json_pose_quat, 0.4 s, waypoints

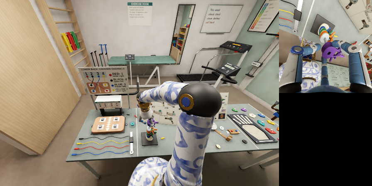R 429 13 255, -2 -18 -98, -9 -98 18, 40, tips 0 -22 144, 29 11 146, -29 12 146. Base. Camera 25 139 852, 78 -12 -61, -15 -99 0
{"arm": {"position": [0.429, 0.013, 0.255], "rotation": [0.093, 0.995, -0.043, -0.004], "gripper": 0.040, "thumb": [0.000, -0.022, 0.144], "index": [0.029, 0.011, 0.146], "middle": [-0.029, 0.012, 0.146]}, "base": [0.000, 0.000, 0.000]}

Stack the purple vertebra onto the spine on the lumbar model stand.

{"arm": {"position": [0.429, 0.014, 0.222], "rotation": [0.091, 0.995, -0.043, -0.003], "gripper": 0.026, "thumb": [0.000, -0.022, 0.143], "index": [0.017, 0.009, 0.142], "middle": [-0.017, 0.009, 0.142]}}
